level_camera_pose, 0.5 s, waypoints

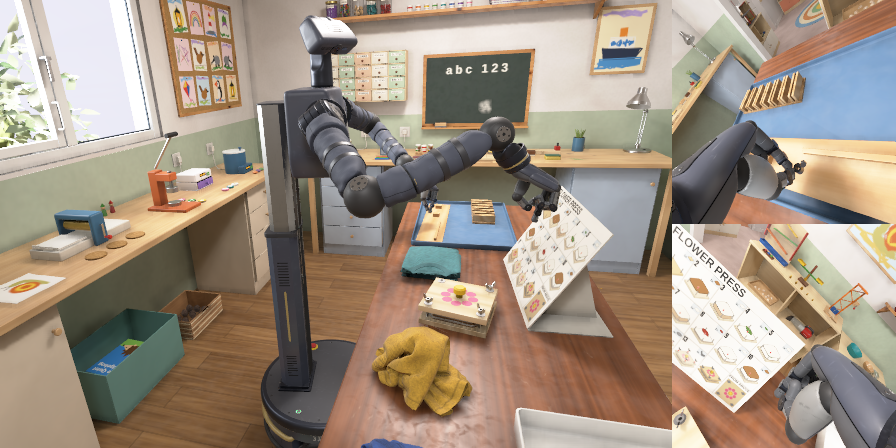R 443 334 917, 0 100 -1, 100 0 -9, 0, tips 21 44 80, 17 48 125, 6 43 74, -10 40 66, -22 39 60. L 364 547 1680, 0 100 0, -94 0 -34, 0, tips 15 -40 124, 17 -53 125, 6 -45 63, -10 -42 56, -22 -41 51. Base. Camera 629, -2 34 94, 100 5 0
R611583479500600499600500491000t500500500i500500500m500500500r500500500l500500500 L591637670500600500406500466000t500500500i500500500m500500500r500500500l500500500 B500500500

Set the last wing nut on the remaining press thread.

Rr500499501 L591633669501600500405501468000t502488496i502512495l501501501
